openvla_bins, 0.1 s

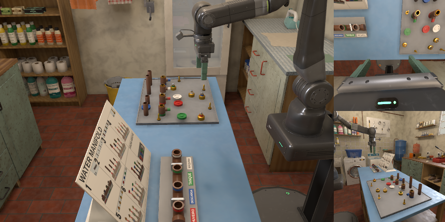R 138 -162 1166, 3 85 52, -6 -52 85, 110. Base. Camera 791, -3 -85 -52

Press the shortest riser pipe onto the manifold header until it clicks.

128 128 128 128 128 128 255 133 122 123
